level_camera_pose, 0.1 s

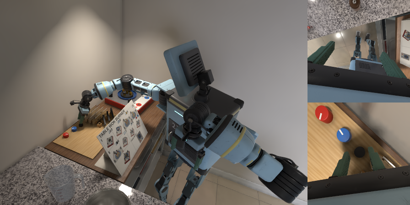R -473 878 1032, -29 94 -18, -54 -1 84, 45. L 178 538 463, 0 100 0, -65 0 76, 110. Base. Camera 1825, 5 54 84, 99 -10 0
R382720508471594482446499584045 L544634366500600500435500576110 B500500500

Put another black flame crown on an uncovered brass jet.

R382721508471594482445499584045
